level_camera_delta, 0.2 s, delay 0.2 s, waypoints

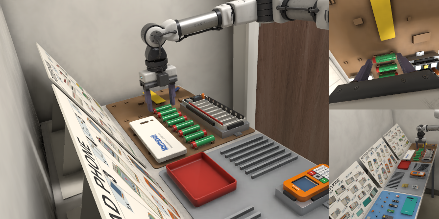R -49 379 844, 0 100 0, 90 0 44, 70. Base. Camera 405, -4 43 90, 99 10 0

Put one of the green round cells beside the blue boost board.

R500498500501501501484 B500500500
